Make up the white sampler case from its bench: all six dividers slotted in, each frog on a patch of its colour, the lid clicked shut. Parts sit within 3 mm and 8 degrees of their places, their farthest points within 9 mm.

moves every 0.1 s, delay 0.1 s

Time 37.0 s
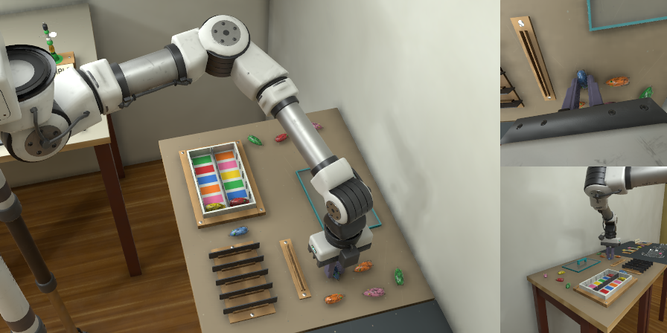C549 R544765407500600500592500539016e489673472

R500483500
R499471501500499500500
R495465505500496500500
R485473516500487500500
R473488529500477500500
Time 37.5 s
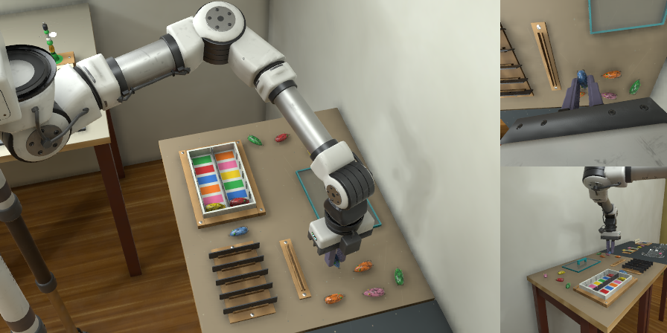C549 R541753410500600500589500546016e486665476

R461499542500467500500
R453500549500461500500
R449500553499458501500
R448501553499457501500
R449502554500457501500
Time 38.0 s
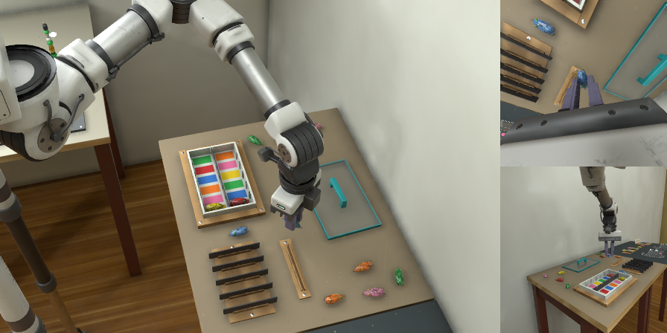C549 R518752433500600499542501591016e464657497

R449503553500457501500
R452507550500459501500
R457512545500464501500
R470512531500475501500
R483509518500485500500
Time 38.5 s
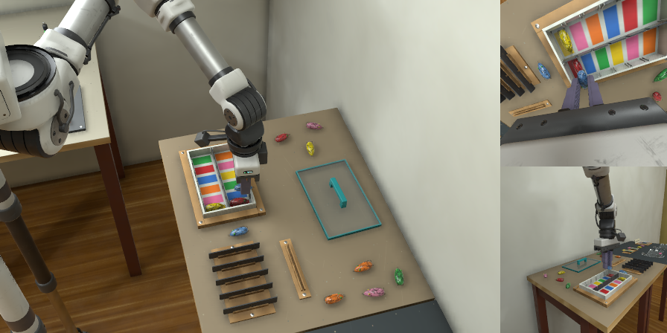C549 R496756456500600498480502598016e437653509

R493504507
hold
hold
R501500500501500501500
hold
